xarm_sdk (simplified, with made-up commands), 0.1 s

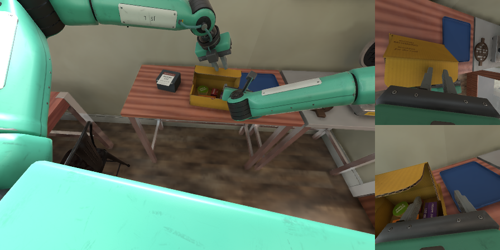R 671 -93 96, 92 -2 -39, -4 -100 -4, 81. L 653 -8 205, 32 -40 -86, -8 -91 40, 24. Base. Camera 127 15 532, 57 12 -81, 20 -98 0
right.set_servo_cartesian([671.3, -93.0, 96.3, -174.6, -66.9, -7.5])
right.set_gripper_position(622)
left.set_servo_cartesian([653.1, -8.0, 205.3, 155.0, -18.8, 3.7])
left.set_gripper_position(184)
base.move(0.0, 0.0, 0.0)

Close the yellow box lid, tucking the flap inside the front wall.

right.set_servo_cartesian([642.7, -97.1, 99.8, -177.8, -65.1, -2.4])
left.set_servo_cartesian([652.9, -7.9, 204.9, 155.0, -18.7, 3.7])
left.set_gripper_position(185)
